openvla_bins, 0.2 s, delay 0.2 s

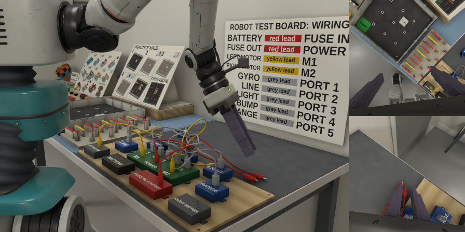R 185 81 793, 47 88 3, -37 22 -90, 21. L -352 -256 1136, 1 97 25, 100 1 -4, 128. Base. Camera 364, 0 -97 -25

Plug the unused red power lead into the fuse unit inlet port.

128 129 128 128 128 128 43 128 128 128 128 128 128 255 128 128 128
